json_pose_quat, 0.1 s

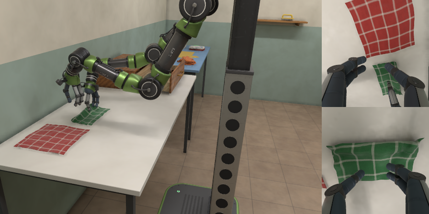R 664 3 56, -1 0 -100, 0 -100 0, 49, tips 0 -33 146, 12 33 147, -12 33 147. L 645 220 168, 0 0 -100, 93 -37 1, 41, tips 0 30 146, 12 -29 147, -12 -29 147. Base. Camera -43 1327 642, 21 -91 -37, -97 -23 3
{"right": {"position": [0.664, 0.003, 0.056], "rotation": [0.002, -1.000, -0.002, 0.004], "gripper": 0.049, "thumb": [0.000, -0.033, 0.146], "index": [0.012, 0.033, 0.147], "middle": [-0.012, 0.033, 0.147]}, "left": {"position": [0.645, 0.220, 0.168], "rotation": [0.002, 0.828, 0.561, 0.001], "gripper": 0.041, "thumb": [0.000, 0.030, 0.146], "index": [0.012, -0.029, 0.147], "middle": [-0.012, -0.029, 0.147]}, "base": [0.000, 0.000, 0.000]}

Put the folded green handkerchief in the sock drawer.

{"right": {"position": [0.665, 0.004, 0.049], "rotation": [0.002, -1.000, -0.002, 0.003]}, "left": {"position": [0.645, 0.220, 0.160]}}
